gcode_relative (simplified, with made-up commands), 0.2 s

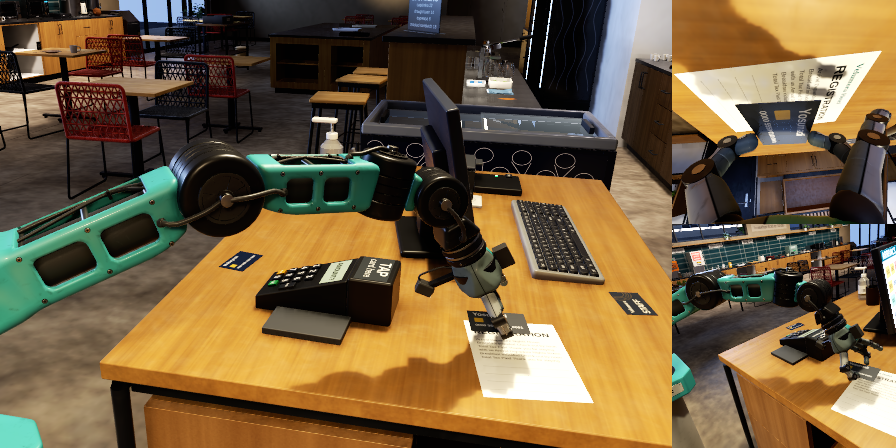R 413 -667 62, 12 -51 -85, 99 13 6, 46, tips 0 -33 108, 19 84 111, 0 29 109, -19 87 107. Camera -429 -573 517, 92 18 -36, 20 -98 2

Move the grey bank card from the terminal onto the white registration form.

G91 G1 X-6.9 Y-15.5 Z-24.6 A-0.5 B0.0 C0.5 S31.7
